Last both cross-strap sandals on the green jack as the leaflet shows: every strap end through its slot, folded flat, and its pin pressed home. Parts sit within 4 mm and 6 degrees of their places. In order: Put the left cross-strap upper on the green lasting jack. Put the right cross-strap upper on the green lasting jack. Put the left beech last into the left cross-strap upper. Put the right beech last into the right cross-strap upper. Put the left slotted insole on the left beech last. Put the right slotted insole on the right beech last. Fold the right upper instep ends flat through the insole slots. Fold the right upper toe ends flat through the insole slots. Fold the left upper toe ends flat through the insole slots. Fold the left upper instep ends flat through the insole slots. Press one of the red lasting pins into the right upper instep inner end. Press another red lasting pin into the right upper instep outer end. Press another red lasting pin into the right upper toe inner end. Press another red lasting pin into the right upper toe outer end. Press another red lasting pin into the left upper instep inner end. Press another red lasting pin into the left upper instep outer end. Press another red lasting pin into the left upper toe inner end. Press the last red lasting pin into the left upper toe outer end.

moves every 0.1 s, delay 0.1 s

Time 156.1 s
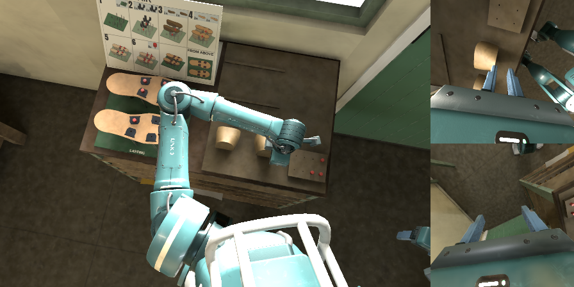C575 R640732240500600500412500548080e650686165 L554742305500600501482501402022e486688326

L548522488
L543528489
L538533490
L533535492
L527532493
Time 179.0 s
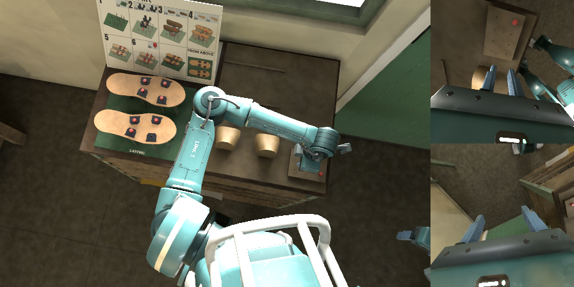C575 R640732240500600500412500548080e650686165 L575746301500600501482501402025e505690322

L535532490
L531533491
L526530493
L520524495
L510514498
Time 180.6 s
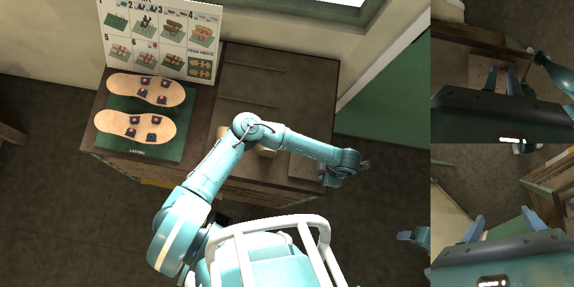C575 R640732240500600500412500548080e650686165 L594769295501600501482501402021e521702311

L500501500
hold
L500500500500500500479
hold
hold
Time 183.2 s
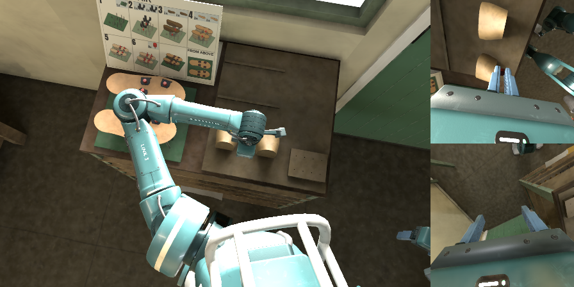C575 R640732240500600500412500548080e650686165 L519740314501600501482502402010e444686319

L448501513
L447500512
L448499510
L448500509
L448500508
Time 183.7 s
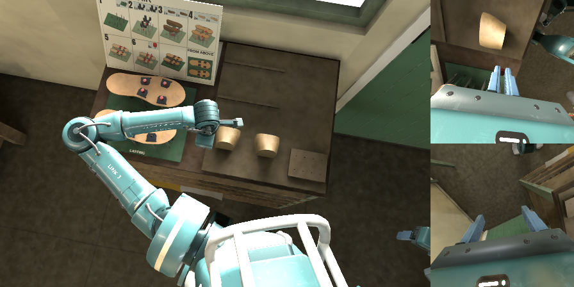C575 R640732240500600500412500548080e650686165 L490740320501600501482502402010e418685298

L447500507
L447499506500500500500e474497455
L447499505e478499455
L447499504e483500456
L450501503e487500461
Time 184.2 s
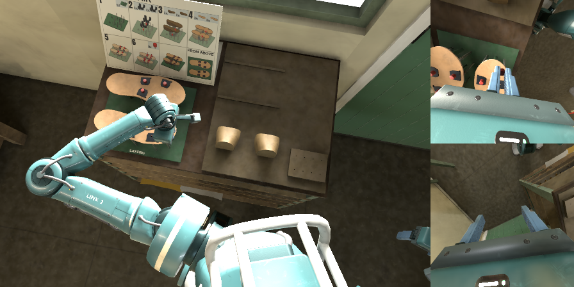C575 R640732240500600500412500548080e650687165 L461739323501600502482502402010e404683273

L462507502
L478512501
L490509501
L497503500499500500500
L500500500
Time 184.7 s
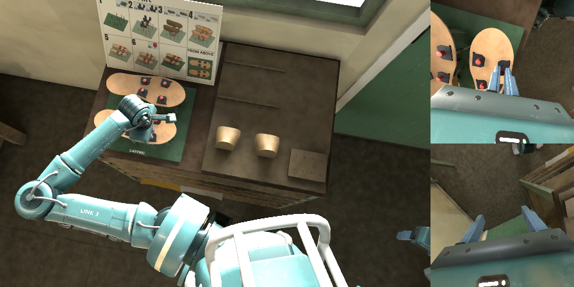C575 R640732240500600500412500548080e650686165 L449743324501600501482501402010e402683265

L501500500500500500500
hold
hold
hold
L500502500
L500505501
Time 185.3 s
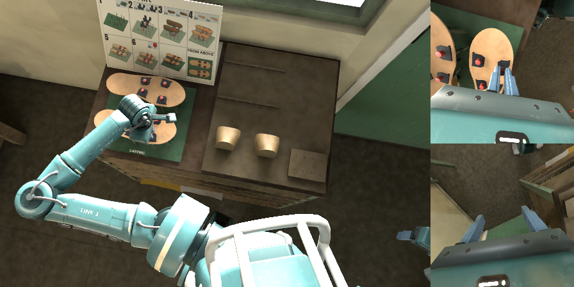C575 R640732240500600500412500548080e650686165 L449743324501600501482501402010e402683265

L500506501
L500506500
L500504500
hold
L500502500
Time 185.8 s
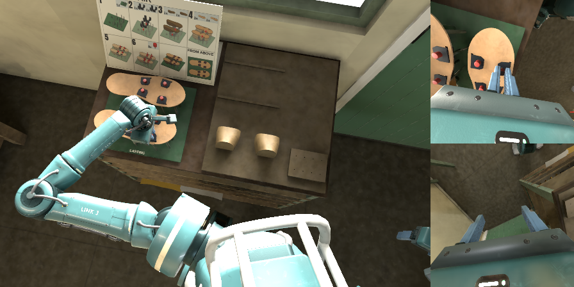C575 R640732240500600500412500548080e650686165 L449746324501600501482501402010e402683265

L500503500
hold
hold
L500506500
L500510500
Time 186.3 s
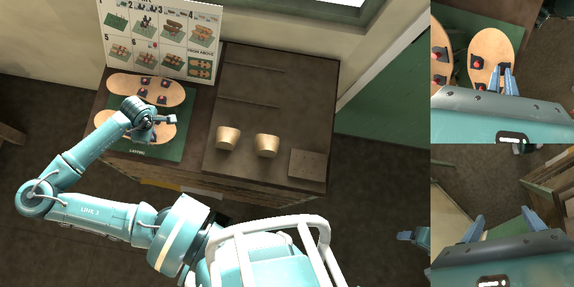C575 R640732240500600500412500548080e650686165 L449747324501600501482501402010e402683265

L500512500
L500513501
L500511501
hold
hold
L500504501
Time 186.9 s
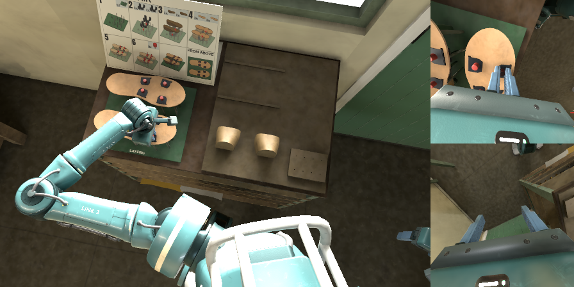C575 R640732239500600500412500548080e650686165 L450749324501600501482502402010e402682266

L500500501500500500510
L500499501500500500508
hold
hold
L500498500500500500506
L500488500
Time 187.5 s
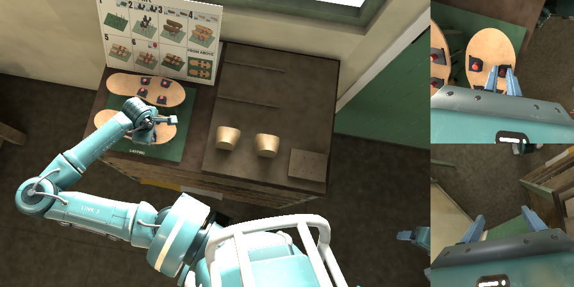C575 R640732240500600500412500548080e650686165 L450749324501600501482501402018e402682266

L499476499500500500517
L494464495e498502489
L487457491500500500519e497505482
L481455486e496505478
Re500499500 L478459483499500500513e497502477
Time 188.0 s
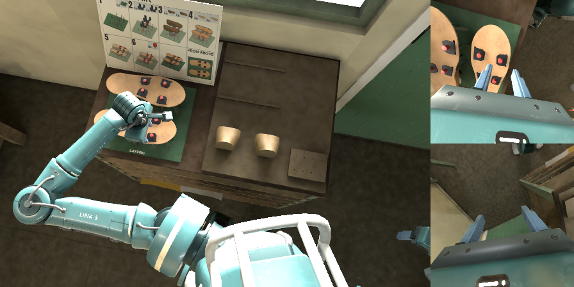C575 R640732240500600500412500548080e650686165 L446731321501600502482502402051e401684259

Re500501500 L480467485e498494479
L484475488e499488482
L491486493e500489490
L497495498
hold
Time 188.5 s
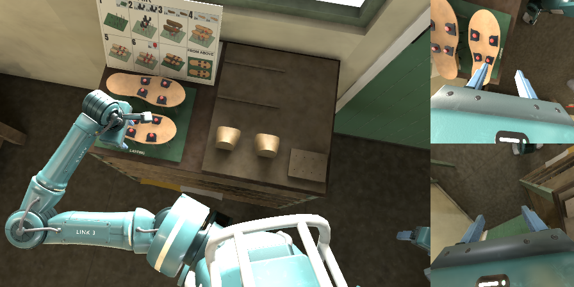C575 R640732240500600500412500548080e650686165 L438717315501600501482501402060e400680251

hold
hold
L500506514500500500493e501492510
L501512529500500500482e502489522
L503516539
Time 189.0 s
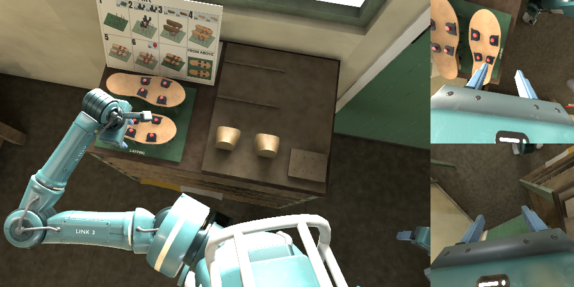C575 R640732239500600500412500548080e650687165 L438719319501600501482501402052e401678256

L503517544501500500484
L503518545
L503518546501500500488
L503518546
L503518546500500500489
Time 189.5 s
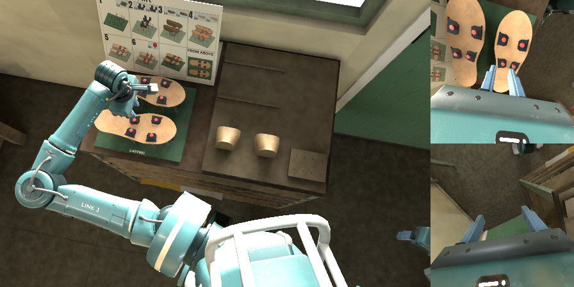C575 R640732240500600500412500548080e650687165 L439729343501600501482501402021e406680278

L502518545
L502518546501500501488
L503517545
L503517541
L502517528
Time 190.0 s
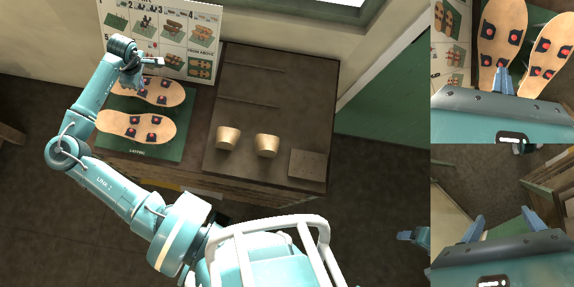C575 R640732240500600500412500548080e650687165 L441739367501600500482500402000e417687298

L500516513
L499513504
L500511501
L500510501
L500509500
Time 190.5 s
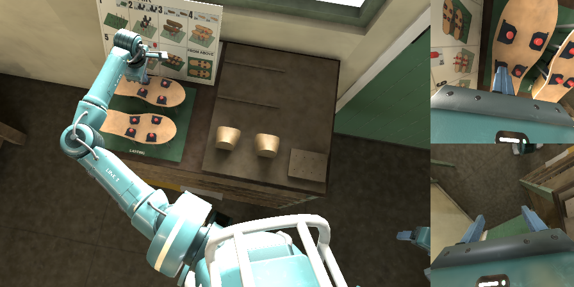C575 R640732240500600500412500548080e650687165 L441746373501600501482501402000e419689300

L499509499
hold
hold
L499500499499500500512
L499491499499500500526
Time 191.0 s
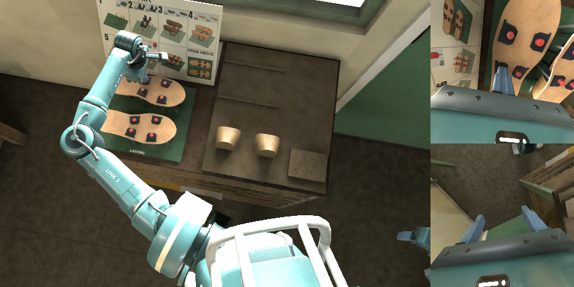C575 R640732239500600500412500548080e650687165 L441746373501600502482502402000e419689300

L498481499
L497473497500500500532
L493470494
L488467491500500500527
L482464487
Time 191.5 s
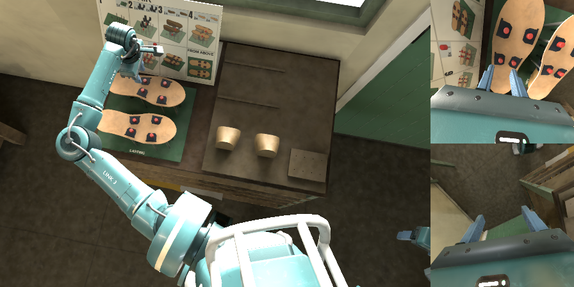C575 R640732240500600500412500548080e650687165 L438732370501600501482502402044e417686298

L479462484500500500516
L481468485
L485476489
L492487495
L497496498
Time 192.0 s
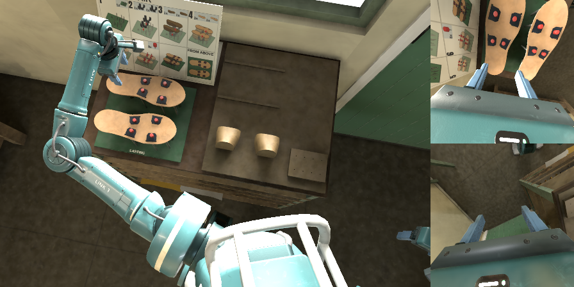C575 R640732240500600500412500548080e650687166 L429717364501600502482502402060e413683292

L500500500
hold
hold
hold
hold
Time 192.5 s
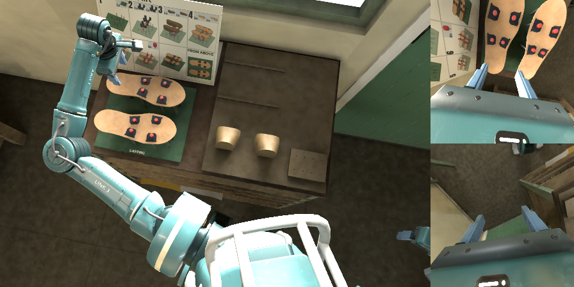C575 R640732240500600500412500548080e650687165 L429717364501600501482502402060e413683293

hold
hold
hold
hold
hold
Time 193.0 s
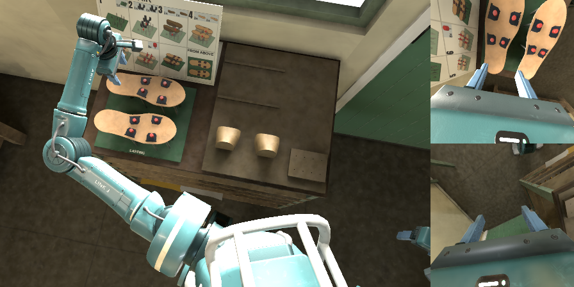C575 R640732240500600500412500548080e650687165 L429717364501600501482502402060e413683293

done
